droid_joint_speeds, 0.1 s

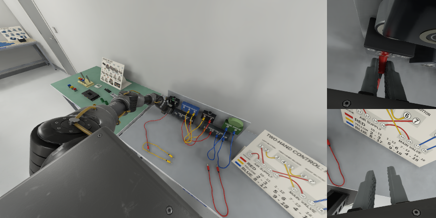R joints 100 60 -101 111 -73 -2 112, 519 -380 342, 22 11 -97, 48 -88 1, 20. L joints 55 39 -81 50 -31 -15 94, 674 452 59, 49 4 -87, 8 -100 0, 11. Torso joints 914. Base. Head 39 46. Camera 114 51 809, 54 44 -72, 63 -78 0

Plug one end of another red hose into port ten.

[0.00, -0.01, 0.00, -0.01, 0.00, 0.00, 0.00, 0.82, 0.01, -0.02, 0.02, -0.07, -0.05, 0.07, 0.01, 0.76, 0.000, 0.000, 0.000, 0.00, 0.00, 0.00]
